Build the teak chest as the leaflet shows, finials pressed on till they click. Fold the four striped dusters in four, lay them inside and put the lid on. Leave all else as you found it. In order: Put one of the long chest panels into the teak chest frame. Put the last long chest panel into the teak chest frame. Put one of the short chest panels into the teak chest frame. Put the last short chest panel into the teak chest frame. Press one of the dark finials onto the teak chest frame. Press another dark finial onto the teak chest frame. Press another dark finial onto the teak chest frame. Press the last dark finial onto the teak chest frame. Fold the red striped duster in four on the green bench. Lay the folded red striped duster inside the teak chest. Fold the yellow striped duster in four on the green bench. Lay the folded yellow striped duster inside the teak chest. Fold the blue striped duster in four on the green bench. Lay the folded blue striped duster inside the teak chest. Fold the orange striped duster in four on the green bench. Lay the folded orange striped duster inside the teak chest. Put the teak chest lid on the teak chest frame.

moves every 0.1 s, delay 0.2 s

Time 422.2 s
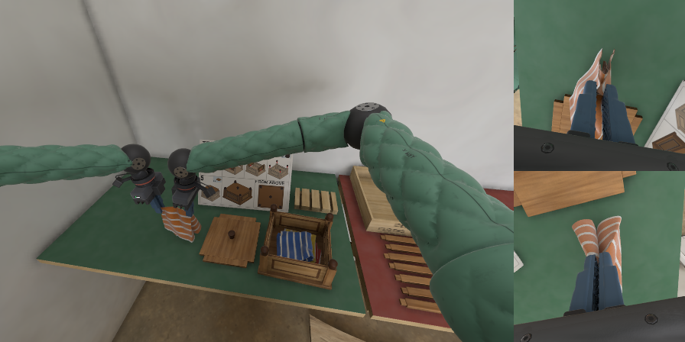C537 R439639377490599502483500401003e569552371 L413638381510599499516500599008e325540296

R518472496e514487498 L518472496e507494509
R521469495e517486497 L522469495e509488511
R523468495e520486497 L524467496e511487513
R525470495e522488496 L525469496e512489514
R529475495e526491495 L529476495500501500500e514491517
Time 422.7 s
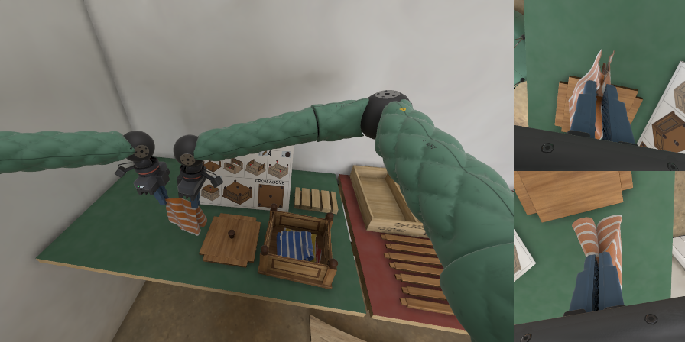C537 R448625376489599502483500401003e579542369 L421625380510600499516499599008e327534298

R535483493e530495493 L534483494e517493521
R540489493500501500500e536497491 L540488493500501500500
R542493492 L543493492499501500500
R544494491499502500500 L544494492499501500500
R543495491 L543495493500501500500
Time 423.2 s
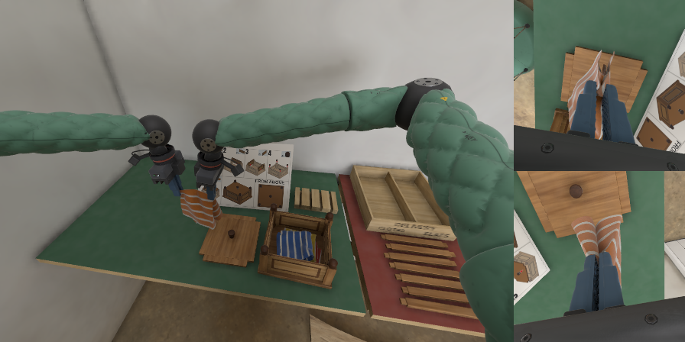C537 R466615373489599502483500402003e598537364 L439615377510600499517500599008e335528308

R543495491500501500500e538500485 L544495493501502499500e528497528
R543495491500501499500e536499484 L543495492
R542494491e538500482 L542494492500501500500
R543495491500501500500e540502479 L544495492
R543495491500502500500 L543495493500501500500
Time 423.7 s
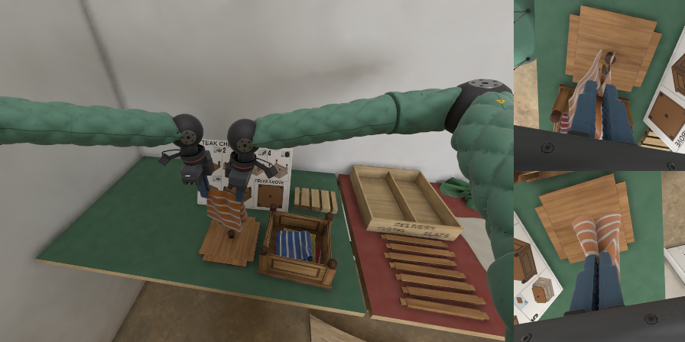C537 R488613368490599502480500402003e620537354 L461613373510599498520500598008e348525321

R543495492 L543495493500502500500
R541497491 L541497492
R539498490e534504475 L540498491e534501523
R538499490e532503474 L539498490500500499500e533500521
R537499491e531505474 L537499490e532502519
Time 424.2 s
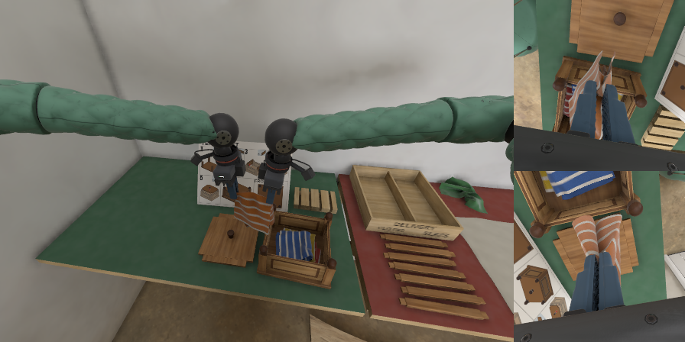C537 R511611364489599502479500402003e641537340 L484611370509600498522500598008e365523333

R537499490e530507472 L537501490
R537500490e531508470 L538500490
R538500490e530508468 L539500490
R538501491e529507467 L538500491
R533502491 L533502492
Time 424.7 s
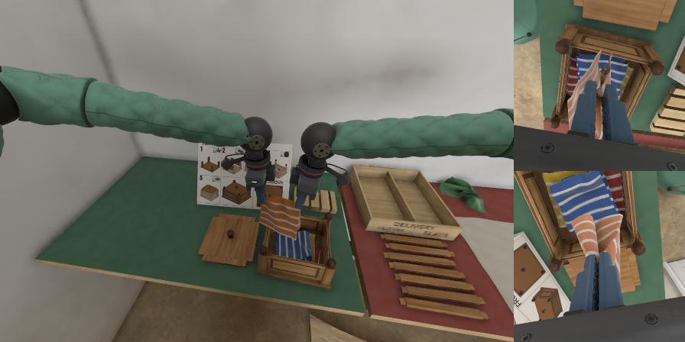C537 R532612359489599502479500402003e659540322 L505612365510599498522500598008e383522343

R528504492 L528504492
R518510494 L517510494
R508515496 L508515497
R501519498 L501519498
R499520499500501500500 L499521498
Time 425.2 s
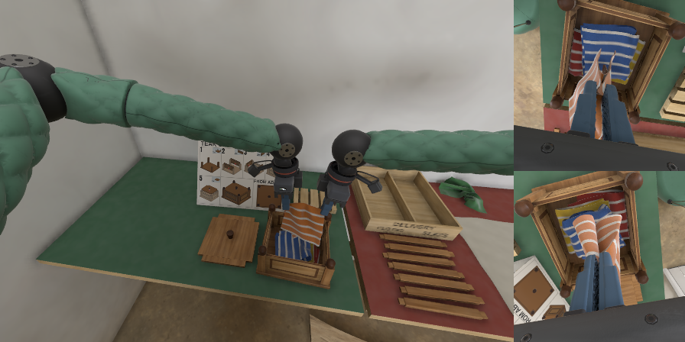C537 R546616356489599502479500402003e667545310 L519616362510599498522500598008e393526348

R499519498 L499520498e506513504
R500518497e497504504 L500518497
R500514497e496503505 L500513498
R499509498 L499509498
L498504498
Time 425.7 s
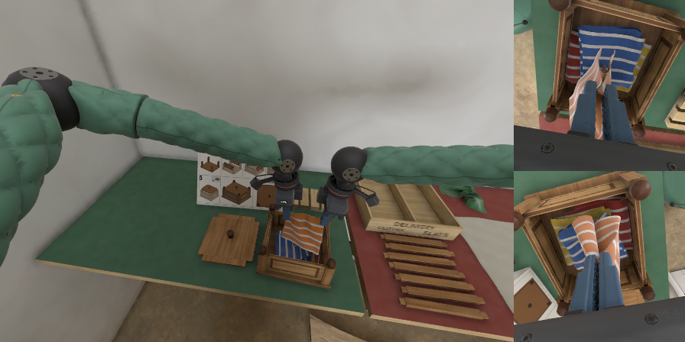C537 R547626355489599502478499403003e668547310 L520626361510599498522500598008e396530349

R498500499
L499499499
hold
hold
hold
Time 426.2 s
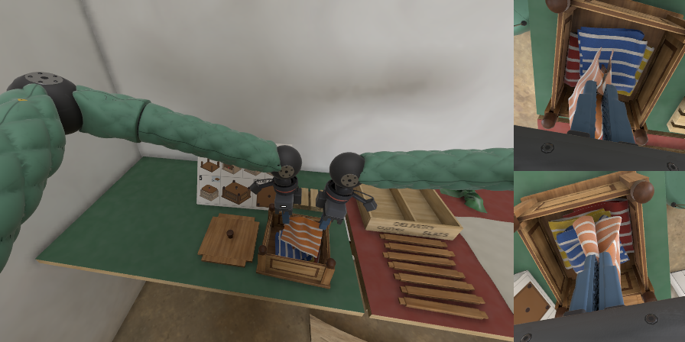C537 R546629355489599502478500403003e668548311 L520629361510599498522500598008e396532350

L498498498
R498498499
R497498499
hold
L499499499
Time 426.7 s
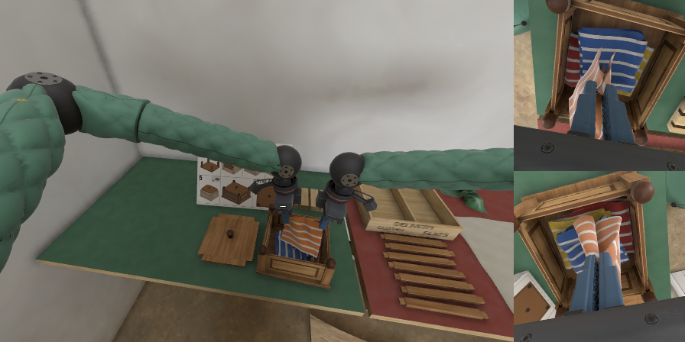C537 R546629355489599502478500403003e667548311 L520629361510599498522500598008e395532349

hold
hold
hold
hold
hold
hold
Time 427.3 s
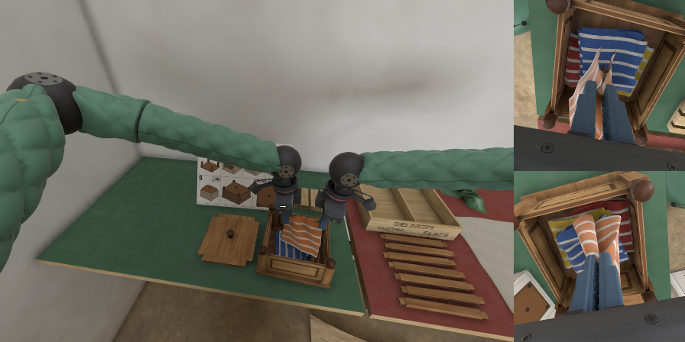C537 R546629355489599502478500403003e667548312 L520629361510599498522500598008e395532349

R499496499500500498500 L499497499500500499500
R499492499499500496500 L499495499500500497500
R498486500499500494500 L498492500499500494500
R498483501498500492500 L498491501498500492500
R497481501498500491500 L498490501498500491500
R497480501498500491500 L498489501498500490500
R498480501498500491500 L500488501498500490500
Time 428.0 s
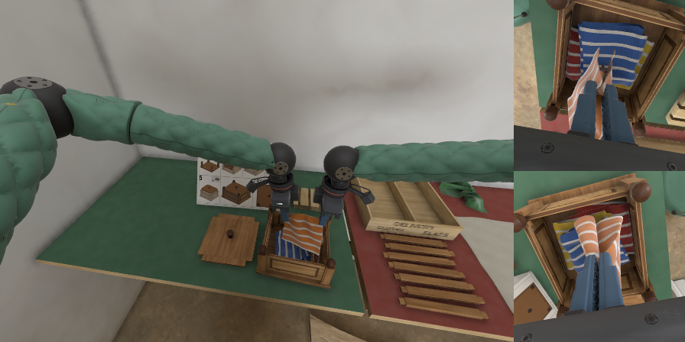C537 R546623356499600500478500403003e662544318 L519626362519598496522500598008e388535347

R498481500498500490500e482486520 L500490500498500491500
R498483500498500490500e479484521 L500492500498500490500
R497484500497500489500e479487522 L500494500498500489500
R497486500497500488500 L500497499498500488500
R496487500497500487500 L500499498497500488500
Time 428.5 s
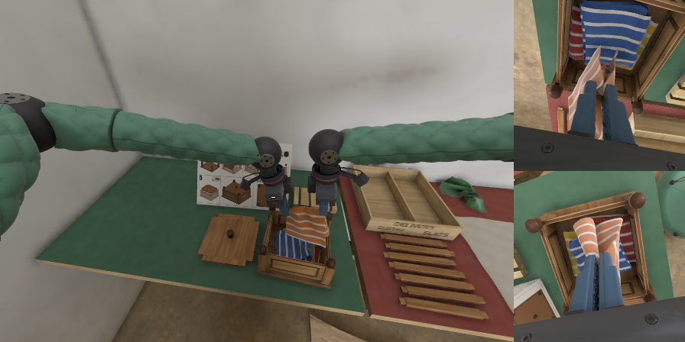C537 R545615357515599497478500403003e656537325 L519622363534594492522500598008e379541344

R496488500497500487500 L501499498497500487500e483529492
R496488500498500488500 L502499499498500487500
R496488500498500488500 L502499499497500487500
R496488499497500487500e469481521 L502499498497500487500
R495488500497500487500e464470520 L502498498497500487500
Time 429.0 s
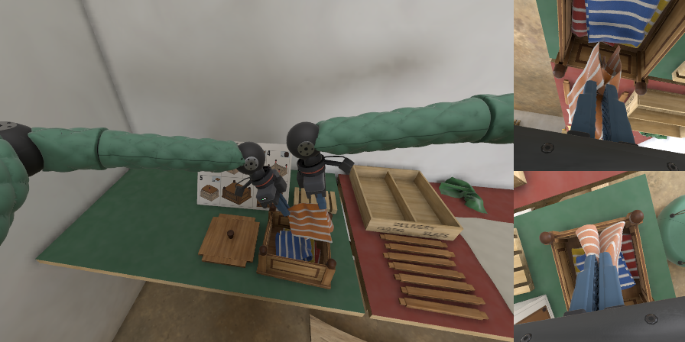C537 R544609357537593491478500403003e644531336 L521622363555583488522500598008e370553340

R494487500497500487500e460466519 L502498498498500487500
R494488500497500487500e460466517 L502498498498500487500
R494489500497500487500e460466515 L503498498497500487500
R495490500498500489500e461470512 L503499498497500488500
R496491500498500491500e469481510 L502498499498499490500
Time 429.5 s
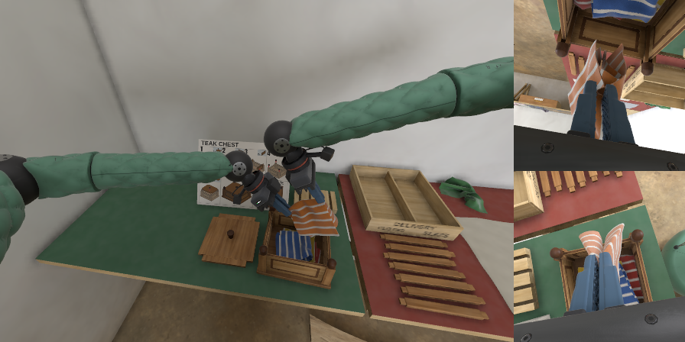C537 R542603358559579486478499403003e623511346 L523621362574565483522500598008e362573333

R497493499498500493500e478496510 L502497499499499493500
R498496499499500495500e486500508 L502498498499500496500
R500498499e490504506 L502499498500500498500
R500498499 L501499499500500499500
hold
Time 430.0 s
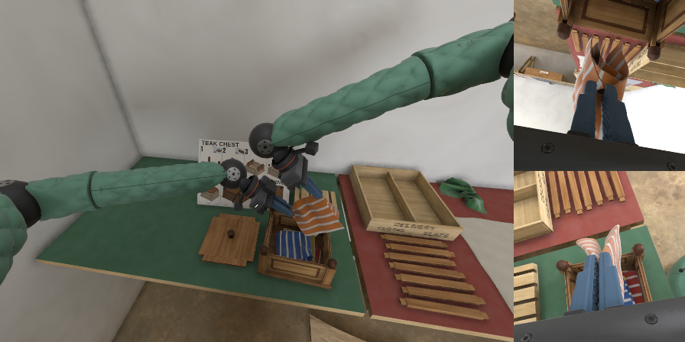C537 R541600359570570484478499403003e614505349 L524621362582554482522500598008e361582330

hold
hold
hold
hold
hold
hold
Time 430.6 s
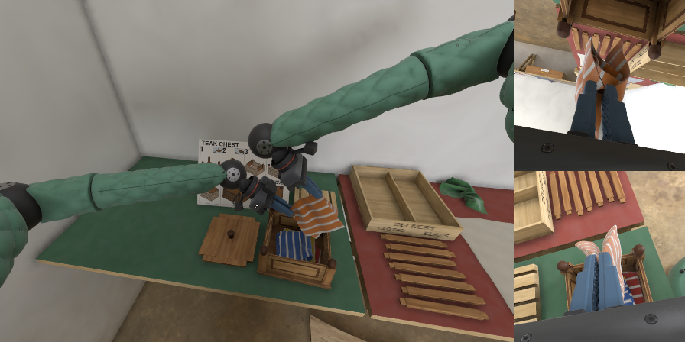C537 R541600359570570484478500403003e614505349 L524621362583553482522500598008e360583329

L500499498500500500510
L500499498500500500506
hold
hold
L499498499500500500514
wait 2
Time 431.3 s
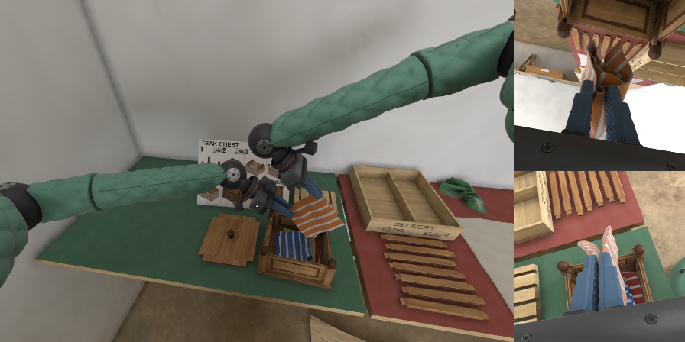C537 R541600359570570484478500403003e614505349 L524621362583553482522500598018e360583329

hold
L500499498500500500514
hold
hold
hold
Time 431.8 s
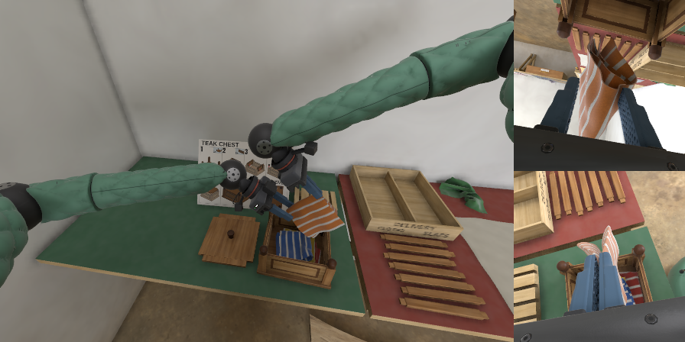C537 R541600359570570484478500403003e614505349 L524621362583553482522500598042e360583329

L499498499500500500514
hold
hold
L500499499
L500499499501500500514
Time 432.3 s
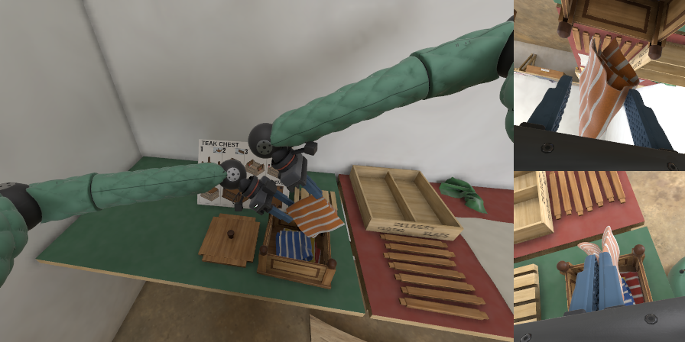C537 R541600359570570484478500403003e614505349 L524621362583553481522500598056e360583329

hold
hold
hold
hold
hold
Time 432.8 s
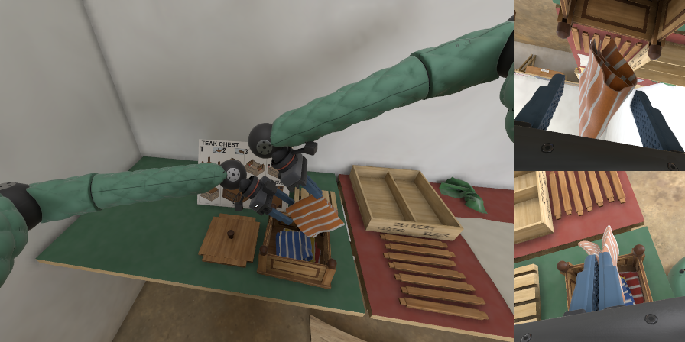C537 R541600359570570484478500403003e614505349 L524621362583553482522500598070e360583329

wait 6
L502499501500500500506
L504500503500500500512
L506502504
L507503503
L508503501
L509504499
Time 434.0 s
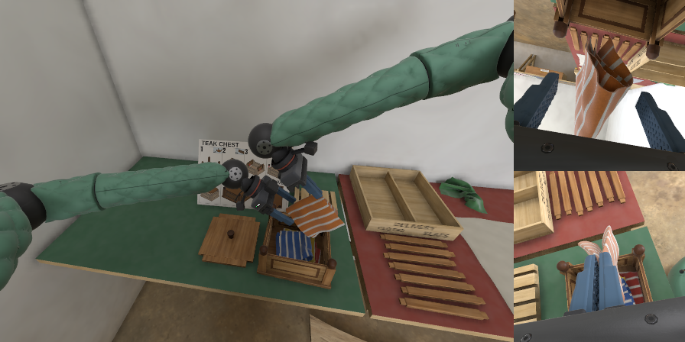C537 R541600359570570484478500403003e614505349 L526622364583553482522500598082e363584331

L508503498e510505505
L507502497e508504504
L503500498e505504502
hold
hold
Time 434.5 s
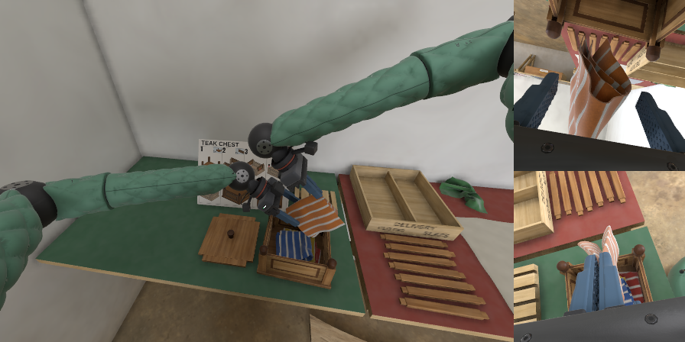C537 R541599359570570484478500403003e614505349 L530624364583553482522500598082e366584333

hold
L499499499500500500488
hold
hold
L500498498
L500498498500500500488
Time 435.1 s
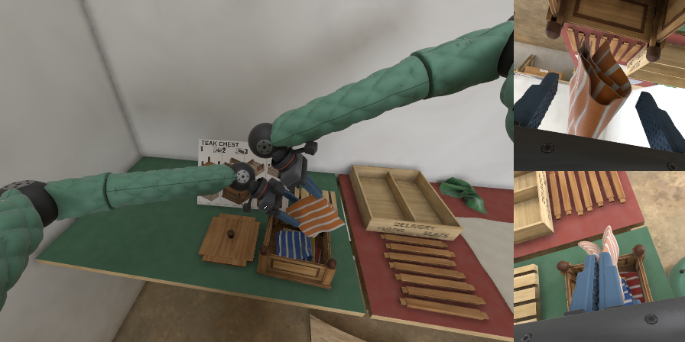C537 R541599359570570484478500403003e614505349 L530625364583553482522500598070e366584333

hold
hold
hold
L499498499500500500488
hold
hold
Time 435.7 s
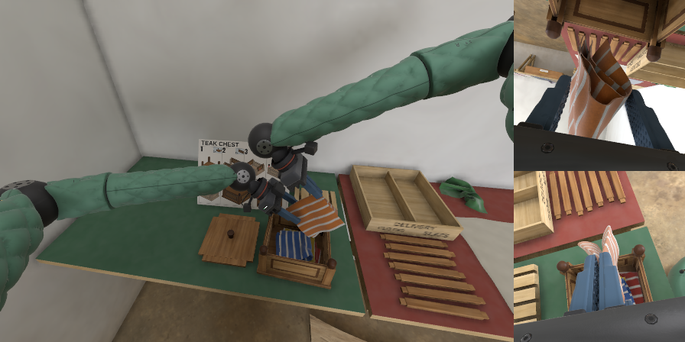C537 R541599359570570484478500403003e614505349 L530624364582553481522500598048e366584333

hold
L500499498500500500489
hold
L499499499
hold
